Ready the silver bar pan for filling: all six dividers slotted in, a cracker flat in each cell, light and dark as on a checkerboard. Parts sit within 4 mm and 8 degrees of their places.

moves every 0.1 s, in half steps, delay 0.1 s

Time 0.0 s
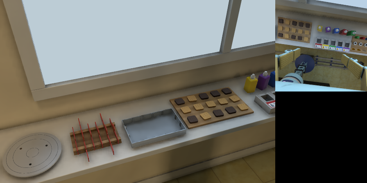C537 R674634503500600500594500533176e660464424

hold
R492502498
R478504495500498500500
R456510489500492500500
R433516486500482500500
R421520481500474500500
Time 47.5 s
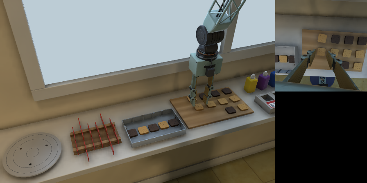C537 R577700500500600499597500523051e601514445

hold
hold
hold
R500506500
R500514500
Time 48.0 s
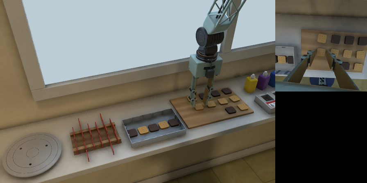C537 R577701500500600500597500524051e601514445

R500520500
R500520500
R500516500
R500510500
hold
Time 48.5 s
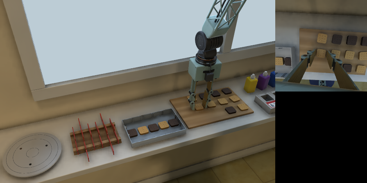C537 R577706500500600500597500524051e599517448

hold
R500500500500500500488
hold
hold
hold
hold
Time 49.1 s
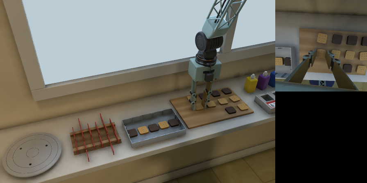C537 R577706500500600500597500524041e599518448

hold
R498486499500500500497
R496472498
R479458493
R456456485
R428466474500498500500
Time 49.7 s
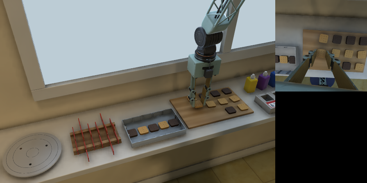C537 R574699499500600500597500524041e599514445

R408482468500496500500
R399496464
R400498463499496502500
R400500463499494502500
R400502463
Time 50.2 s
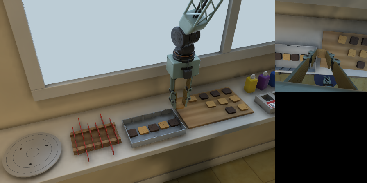C537 R549695490501600501596499527041e586512435

R397502463498496504500
R399500464
R399500464498496504500
R400502463
R400502463500496504500
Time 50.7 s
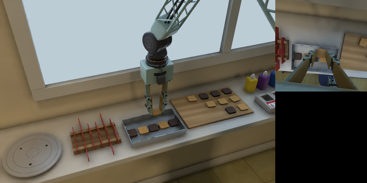C537 R521695480502600500595499530041e569516428

R401502464500496504500
R414506469
R433512477498498504500
R461516488
R484516496
